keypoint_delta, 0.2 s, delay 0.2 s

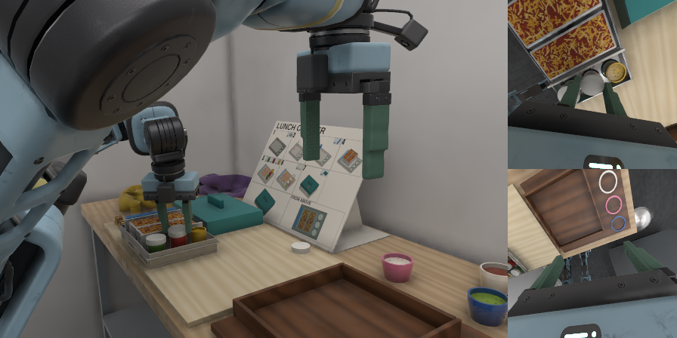R 94 85 464, 0 100 0, 39 0 -92, 110. L -179 301 868, 3 99 15, 99 -1 -13, 41. Base. Camera 380, -1 20 98, 100 3 0

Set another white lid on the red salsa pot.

R500500500 L502503518492502469500502467
